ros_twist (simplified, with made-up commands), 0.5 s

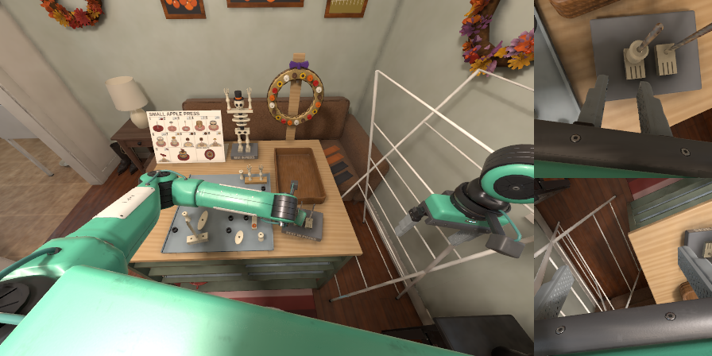R 389 -325 344, 0 0 -100, 0 100 0, 110. L 512 -14 133, 45 -15 -88, -33 -94 -1, 31. Base. Head 11 47. Camera 133 12 746, 67 13 -73, 19 -98 0

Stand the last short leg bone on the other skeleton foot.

right_twist: {linear: {x: 0.000, y: 0.001, z: 0.000}, angular: {x: 0.00, y: 0.00, z: 0.00}}
right_gripper: {position: 0.110}
left_twist: {linear: {x: -0.105, y: 0.173, z: -0.059}, angular: {x: 0.00, y: 0.01, z: -0.60}}
left_gripper: {position: 0.042}
cmd_vel: {linear: {x: 0.000, y: 0.000}, angular: {z: 0.000}}
head: {pan: 0.00, tilt: 0.00}
